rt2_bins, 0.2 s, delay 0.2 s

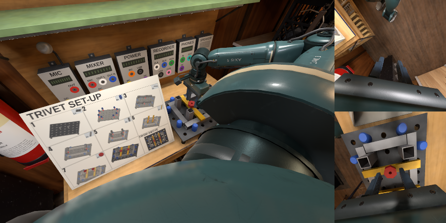R 289 -476 119, 0 0 -100, 95 -32 0, 49. L 271 309 217, 1 -1 -100, -45 89 -1, 36. Base. Head -49 48. Camera 81 -59 549, 44 -50 -74, -75 -66 0

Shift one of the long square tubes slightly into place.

0 96 120 122 128 129 126 140 128 128 128 128 128 128 172 128 128 128 128 128
